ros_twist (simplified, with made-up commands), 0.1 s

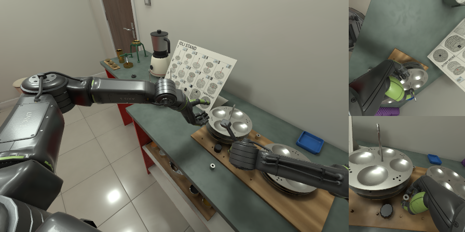R 504 -81 28, 29 29 -91, 71 -71 0, 4, tips 15 33 124, 15 61 125, 6 44 72, -10 40 64, -21 40 58. L 568 66 162, 70 -70 -17, 12 -12 99, 35, tips 15 -22 124, 21 -72 125, 4 -72 125, -12 -72 121, -27 -74 109. Base. Camera 102 29 545, 68 25 -69, 34 -94 0

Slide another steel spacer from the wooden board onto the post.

right_twist: {linear: {x: -0.009, y: -0.003, z: 0.059}, angular: {x: 0.00, y: 0.00, z: 0.00}}
right_gripper: {position: 0.000}
right_thumb: {thumb_x: 0.000, thumb_y: 0.000, thumb_z: 0.000}
right_index: {index_x: 0.000, index_y: 0.000, index_z: 0.000}
right_middle: {middle_x: 0.001, middle_y: 0.001, middle_z: -0.015}
right_ring: {ring_x: 0.000, ring_y: 0.000, ring_z: -0.014}
right_little: {little_x: 0.003, little_y: -0.005, little_z: -0.016}
left_twist: {linear: {x: 0.000, y: 0.000, z: 0.000}, angular: {x: 0.00, y: 0.00, z: 0.00}}
left_gripper: {position: 0.035}
left_thumb: {thumb_x: 0.000, thumb_y: 0.000, thumb_z: 0.000}
left_index: {index_x: 0.000, index_y: 0.000, index_z: 0.000}
left_middle: {middle_x: 0.000, middle_y: 0.000, middle_z: 0.000}
left_ring: {ring_x: 0.000, ring_y: 0.000, ring_z: 0.000}
left_little: {little_x: 0.000, little_y: 0.000, little_z: 0.000}
cmd_vel: {linear: {x: 0.000, y: 0.000}, angular: {z: 0.00}}
